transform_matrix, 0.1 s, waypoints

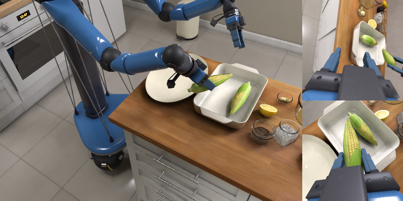R 738 -107 124, 37 52 -77, 86 -50 8, 47. L 753 195 119, 56 -51 -66, -7 -82 57, 64. Camera 1010 -838 836, -41 55 -72, 83 55 -6
right matrix: 0.346 0.863 0.367 0.738 0.696 -0.499 0.516 -0.107 0.629 0.077 -0.774 0.124; gripper: 0.047
left matrix: 0.827 -0.068 0.559 0.753 0.276 -0.817 -0.507 0.195 0.491 0.573 -0.656 0.119; gripper: 0.064

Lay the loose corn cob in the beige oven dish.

right matrix: 0.200 0.942 0.271 0.760 0.752 -0.324 0.573 -0.070 0.628 0.089 -0.774 0.120; gripper: 0.037
left matrix: 0.826 -0.068 0.560 0.752 0.275 -0.819 -0.504 0.194 0.493 0.570 -0.657 0.119
